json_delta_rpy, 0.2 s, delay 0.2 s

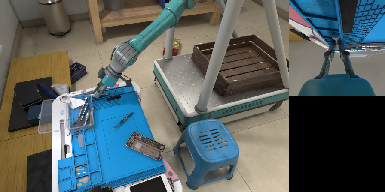R 865 231 28, 61 -8 -79, 13 99 0, 15. Camera 859 895 673, -21 -66 -72, -95 30 1

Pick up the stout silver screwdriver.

{"arm": {"position": {"x": -9.7, "y": 0.7, "z": 12.6}, "rotation": {"roll": 0.7, "pitch": -0.3, "yaw": -0.4}, "grip": 0.12}}
